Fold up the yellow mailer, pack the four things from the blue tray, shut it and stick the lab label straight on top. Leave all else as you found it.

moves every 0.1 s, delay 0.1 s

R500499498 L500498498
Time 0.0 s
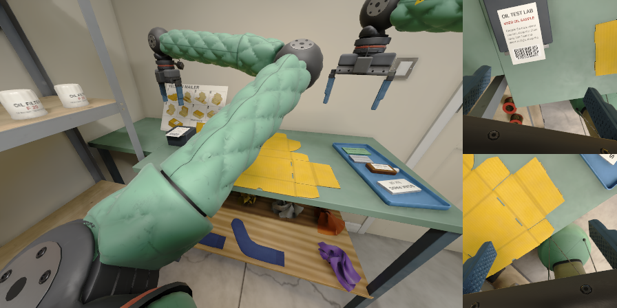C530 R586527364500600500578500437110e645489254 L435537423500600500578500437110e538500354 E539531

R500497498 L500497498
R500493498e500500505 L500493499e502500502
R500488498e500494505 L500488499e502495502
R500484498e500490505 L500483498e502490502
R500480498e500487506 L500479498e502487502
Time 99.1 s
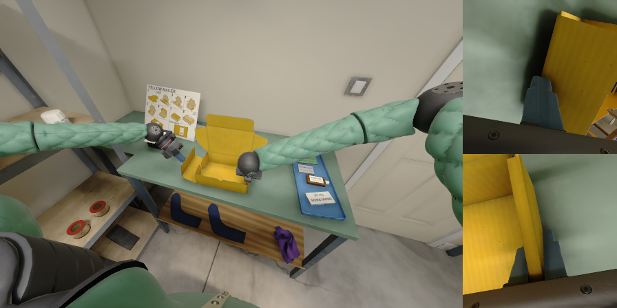C541 R522646373512588545597500476009e624536328 L443638388558580485578440481000e325551314 E517541

L523479494505500517500
L526482493505500519500
L527486493505500521500
L526490493505500521500
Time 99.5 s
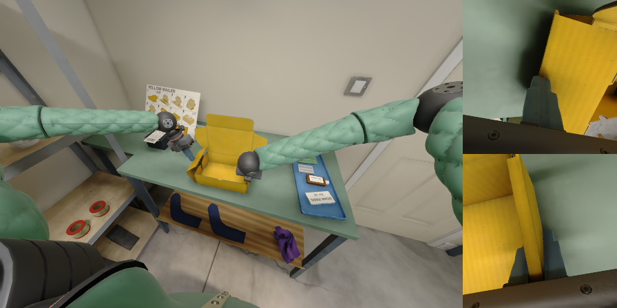C541 R521646373511588545597500476009e624536328 L453629386535593491590464478000e330544323 E517541

L517494495503500514500
hold
hold
hold
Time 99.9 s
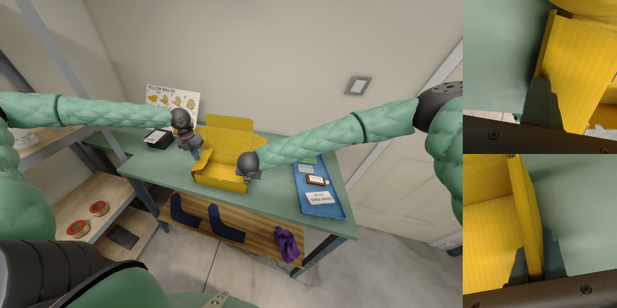C541 R521646373511588545597500476009e622535328 L458627385520598495595480477000e338538333 E517541

hold
L502499499501500500528
hold
hold
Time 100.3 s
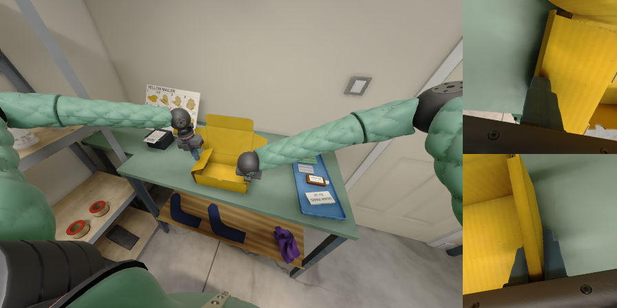C541 R521646373511588545597500476009e623535328 L458627385520598496595480477006e339538333 E517541

hold
hold
hold
L501500499
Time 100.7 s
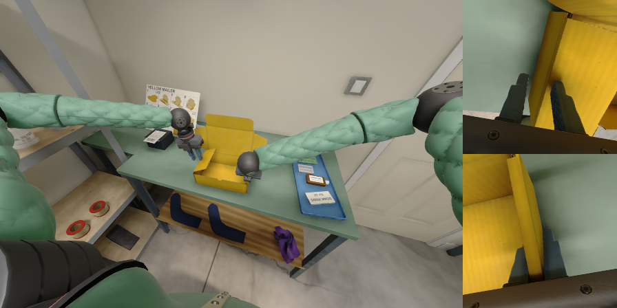C541 R521646373511588545597500476009e623535328 L458628385520598496595479477028e339538333 E517541

L503506498499500498500
L505514498498500496500
L508515497
L512515496501500502500e516498518
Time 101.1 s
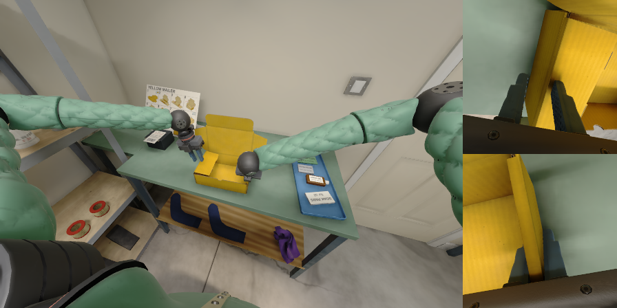C541 R521646373511589545597500476009e623536329 L459630385524597494594475477029e338539334 E517541

L513515498505500507500
L511510500509500509500e517500519
L507509503513499509500e514508515
L504509505516498508500e513508513
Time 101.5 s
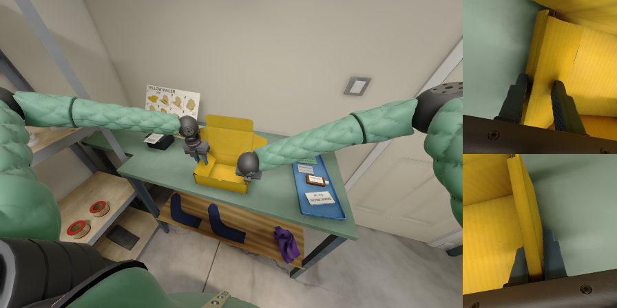C541 R521646373511589545597500476009e623536329 L464635384515599503596486475029e344538340 E517541

L503510505519498506500e509506510
L502512505522498503500e505508506
L501513504522499500500
L501513502520500498500
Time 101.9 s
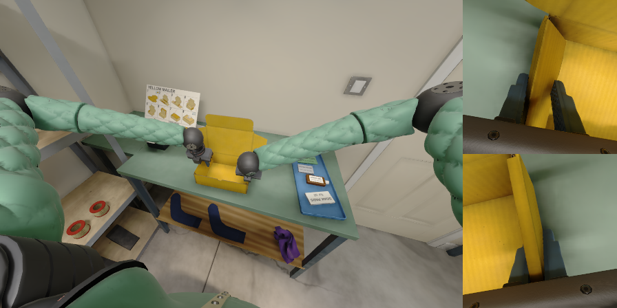C541 R521646373511589545597500476009e623535328 L465639387509594532597499476028e346541342 E517541

L500509501512500497500
hold
hold
hold
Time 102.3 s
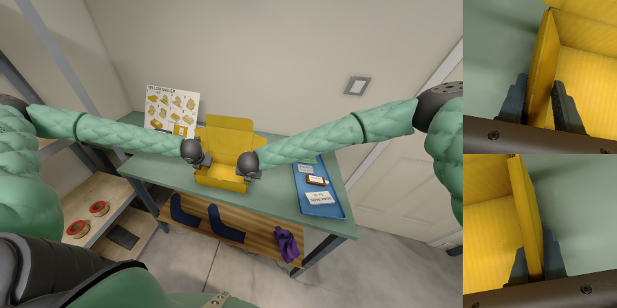C541 R521646373511589545597500476009e623536329 L466642387512588545597499476029e345546341 E517541

hold
L497503500503500501479
L495504501504500500500
L494504501
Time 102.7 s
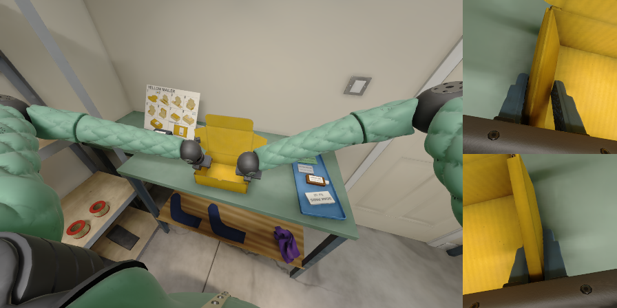C541 R521646373511589545597500476009e622536329 L465643388512587547597500475029e344546341 E517541

L495504501
L498506500
L500510500
R501511501 L501513500
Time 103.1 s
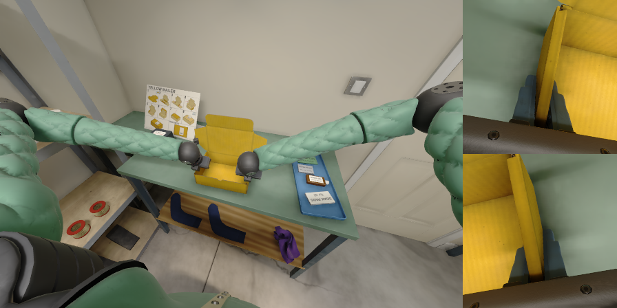C541 R521646373511589545597500476009e623536329 L464644388512587549597500475011e343547340 E517541

R501514500 L501513499500500500496
R501516500 L501515500500500500496
R501518500 L501518500
Re496516504 L502519501e504516504
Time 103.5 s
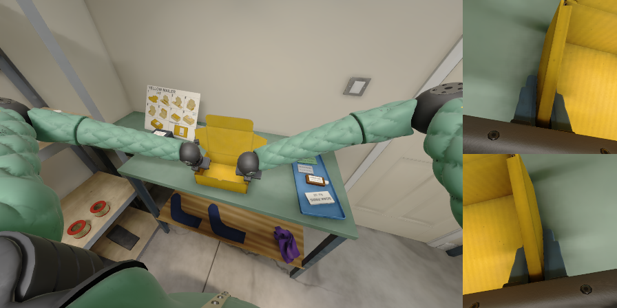C541 R521647374511589545597500476009e623536330 L463646389511588546597500476009e344548341 E517541

L502520501e502519502
R501517501 L502520501504499499497
L502519501504499499497
L502519502504500499497
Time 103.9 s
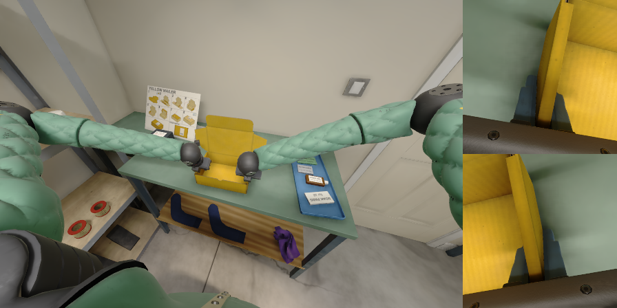C541 R521647374511589544597500476009e623537330 L463647389511589545597500476010e344551342 E517541

hold
R501517501 L502518502505500499497
L502518502505500499497
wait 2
R501512501 L502518502505500499515
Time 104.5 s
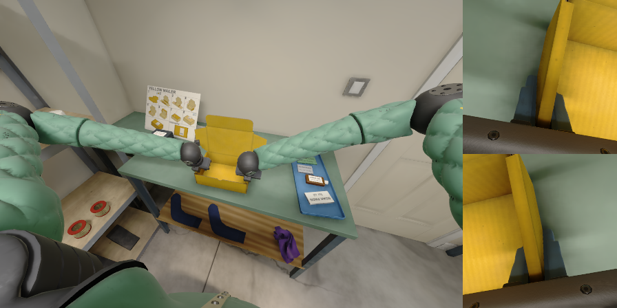C541 R521647374511589544597500476009e623537331 L463647389511589545597500476009e344551342 E517541

R501508501
hold
R501507501 L501514503506499499500
L501498503
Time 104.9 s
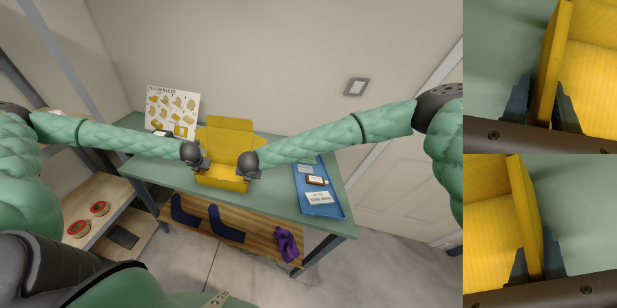C541 R521647374511589544597500476009e623537330 L463647388512589543597499475024e343551341 E517541

L501479503505499500500
L499463502498500498500e492486490
L497455498490502496500
L495454497485503496500
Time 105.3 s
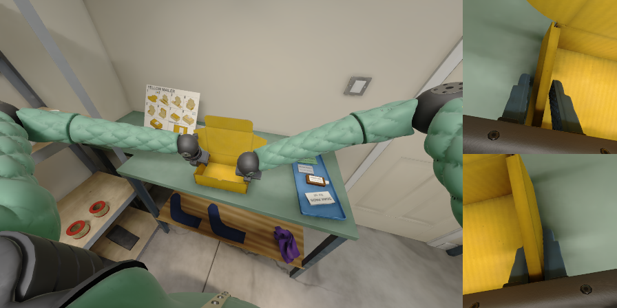C541 R521647372511589544597500476009e623536328 L463637388514591540597496475024e341548336 E517541

L496458497483503496500
L499473498489502497500
L501490499
hold
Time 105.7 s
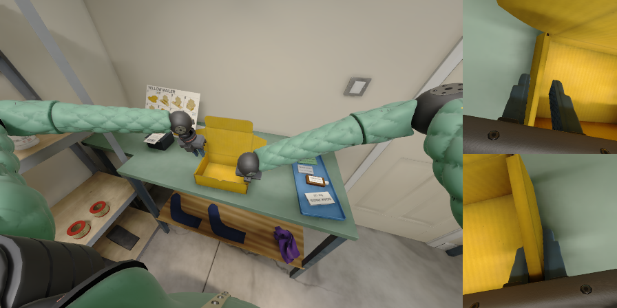C541 R521647373511589544597500476009e623536328 L462623387519596522595487473024e336543331 E517541

hold
L484496510491502490476
L468491522483504480500
L464489530481504476500
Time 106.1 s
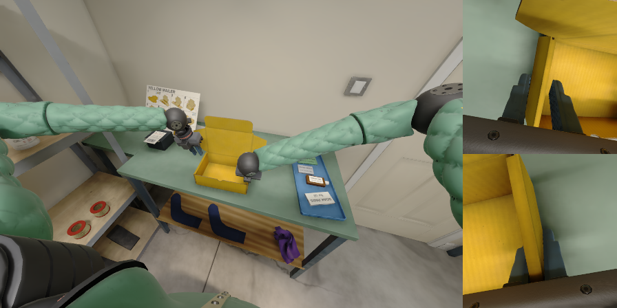C541 R521647372511589544597500476009e622536328 L456622391529595513593476473024e333544328 E517541

L472491535482503477500
L495499541487501485500e516501523
L515506543491501493500e530496542
L535506528495501497500e534496544
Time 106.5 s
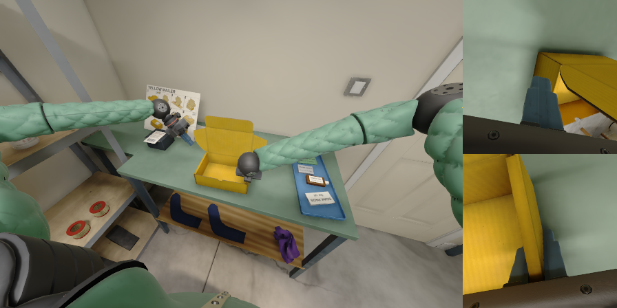C541 R522647373511589544597500476009e624536328 L450620408554583490581445479000e331547324 E517541

L541504506498500499500
L518500479
L493499459501499500500
L492498453505496500500e478504472
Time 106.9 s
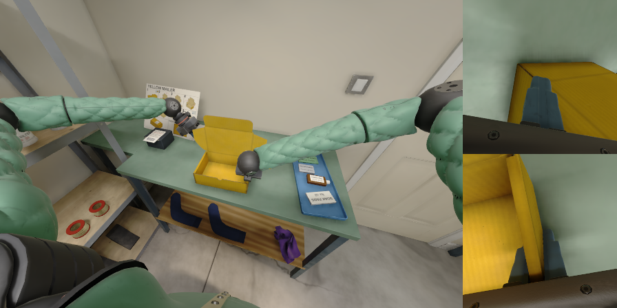C541 R521645372511589544597500476009e623535327 L459621406555582486580443480000e338544333 E517541

R500508500 L507496459510493500500e483501477
L523494471515491500500e491499488
L533492481519489500500
L536490495519488500500
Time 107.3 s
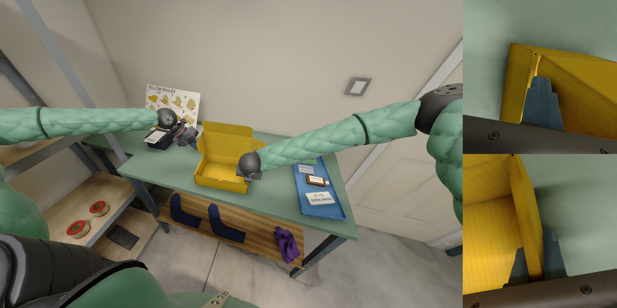C541 R521647372509588546598502478009e625537328 L464621392556583508582447480000e330547322 E517541

L534491505518489499500
L532494515516492499500
L528498523514494500500e524497531
L519499519509496501500
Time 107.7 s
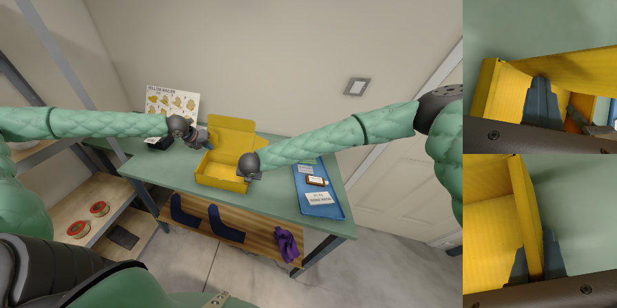C541 R521647373510589545597501475009e624537328 L477618397552577537585452480000e334546328 E517541

hold
L501493483
L497487457500500500500
L503495450494504508500
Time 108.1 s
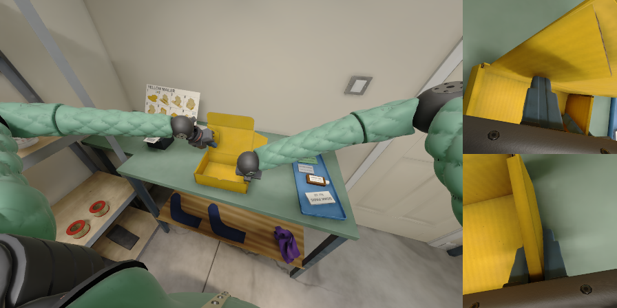C541 R521646372512589545597500475009e623535328 L479615394551575542586454479000e337544332 E517541

L514511456486509518500e527482532
L520529468482511523500e546478551
L519544475482511524500e554485555
L512553484488507516500e546503542
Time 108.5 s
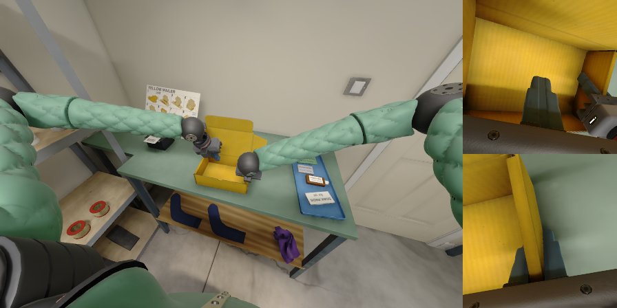C541 R521647373511589545597500476009e623536329 L485624377533592520593472476000e345540341 E517541

L504558493495503507500e527519525
L499545497e514518513
L499528498
L501516499
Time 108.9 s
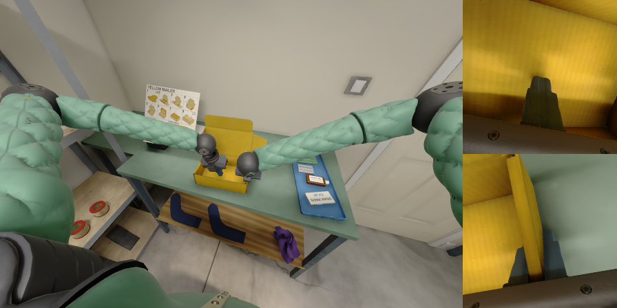C541 R521646372512589545597500476009e622536328 L486645374524596512594480473000e357544352 E517541

L501514499
L501512499
hold
L501512499
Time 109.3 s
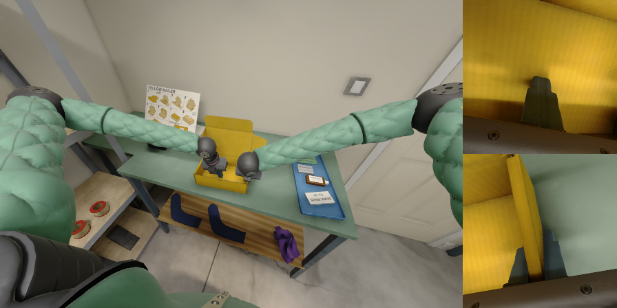C541 R521647373511589545597500476009e623536329 L486648375524596512594480473000e358546354 E517541

hold
R501508501505500499515
hold
hold
hold
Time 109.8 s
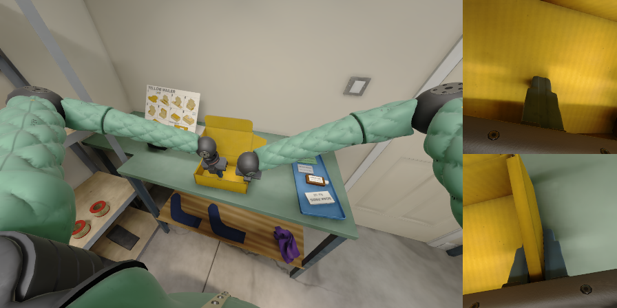C541 R521647373511589545597500476021e623536329 L486648375524596512594480473000e358546354 E517541

hold
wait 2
R502490500503500500500
R503465500501499502500
R505445499493497508500
